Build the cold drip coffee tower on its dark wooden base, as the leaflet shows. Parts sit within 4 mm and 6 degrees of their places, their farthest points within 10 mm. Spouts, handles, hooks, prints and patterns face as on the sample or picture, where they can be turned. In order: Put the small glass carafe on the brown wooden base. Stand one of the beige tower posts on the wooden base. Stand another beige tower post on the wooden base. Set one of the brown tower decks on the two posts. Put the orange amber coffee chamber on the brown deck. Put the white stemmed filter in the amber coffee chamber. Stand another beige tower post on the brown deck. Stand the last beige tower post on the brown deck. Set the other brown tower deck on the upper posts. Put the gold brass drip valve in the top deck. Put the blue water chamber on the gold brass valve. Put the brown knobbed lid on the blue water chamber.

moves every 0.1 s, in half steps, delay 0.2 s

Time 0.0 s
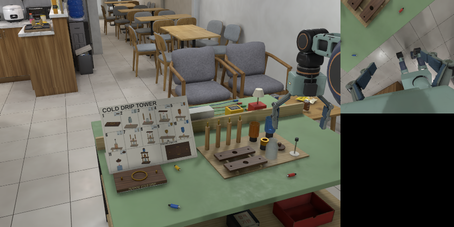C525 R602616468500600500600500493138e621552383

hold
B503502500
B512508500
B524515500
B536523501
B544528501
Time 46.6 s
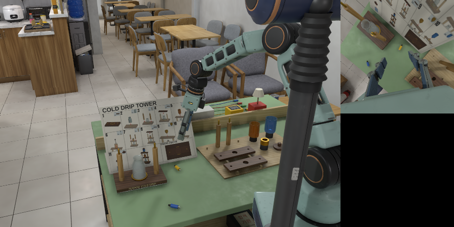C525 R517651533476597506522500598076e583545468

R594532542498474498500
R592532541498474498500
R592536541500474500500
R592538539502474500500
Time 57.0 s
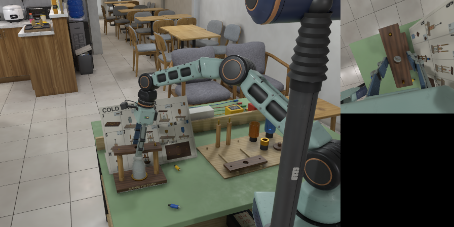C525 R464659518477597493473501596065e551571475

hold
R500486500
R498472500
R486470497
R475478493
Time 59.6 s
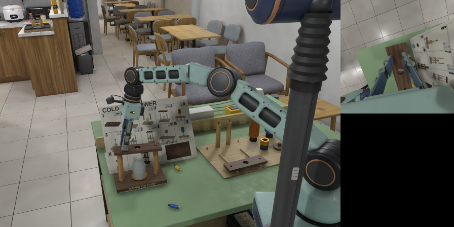C525 R452653515477597493473501596032e541579472

R500518500
R500524500
R500528500
R500528500
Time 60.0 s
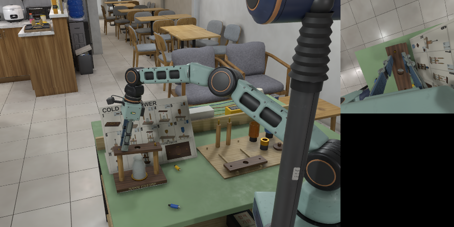C525 R452654515477597493473500596032e541579473

R500526498
R500528498
R502530500
R502534500
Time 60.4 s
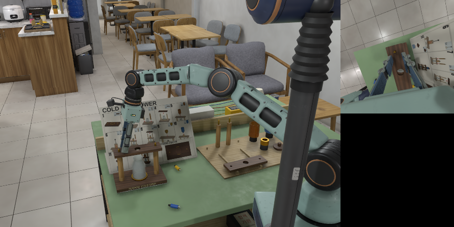C525 R452655515476597493473500596032e541579473

R502540500
R502544498
R502550498
R502554500
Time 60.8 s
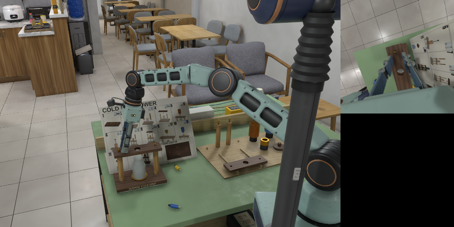C525 R451655515475597493473500596032e541579473

R502560500
R495506503500500500500
hold
R495508503500500500500
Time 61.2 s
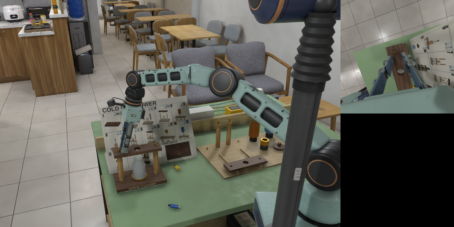C525 R451655515476597493473500596032e542579473

hold
hold
hold
R500490500
R500470500
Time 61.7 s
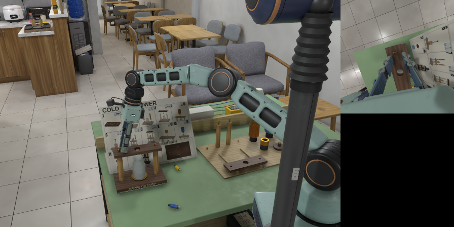C525 R451655515475597493473500596032e541579473

R502440500
R509424504500504500540
R531430517500512500540
R556446528500520500540
